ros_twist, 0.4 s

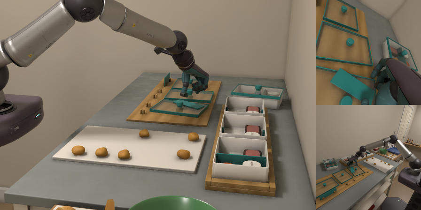R 593 403 903, -1 -1 -100, 50 87 -1, 30, tips 16 16 107, 16 78 107, 6 44 75, -10 40 66, -21 39 59. Base. Camera 800 -1045 1322, -21 93 -30, 97 22 0

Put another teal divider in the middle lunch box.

twist: {linear: {x: 0.001, y: 0.002, z: -0.064}, angular: {x: 0.00, y: -0.02, z: -0.02}}
gripper: {position: 0.030}
thumb: {thumb_x: 0.000, thumb_y: 0.000, thumb_z: 0.000}
index: {index_x: 0.000, index_y: 0.000, index_z: 0.000}
middle: {middle_x: 0.000, middle_y: 0.000, middle_z: 0.000}
ring: {ring_x: 0.000, ring_y: 0.000, ring_z: 0.000}
little: {little_x: 0.000, little_y: 0.000, little_z: 0.000}
cmd_vel: {linear: {x: 0.000, y: 0.000}, angular: {z: 0.000}}
